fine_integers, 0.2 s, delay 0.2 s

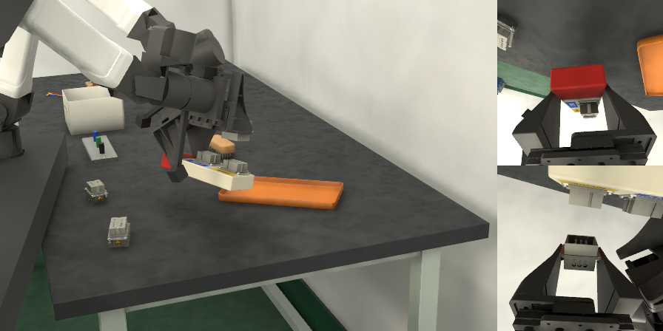R 507 38 182, 73 59 -33, -64 77 -3, 50. L 417 109 99, 21 -56 -80, 74 62 -24, 58. Camera 388 -1204 559, 10 94 -34, 99 -12 -3
50715,3809,18179,-6721,18154,4377,4994,41739,10927,9924,10222,24251,-6345,5779

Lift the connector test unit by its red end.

50879,4104,18311,-6568,17955,4561,3994,41682,10920,9889,10256,24242,-6369,4764
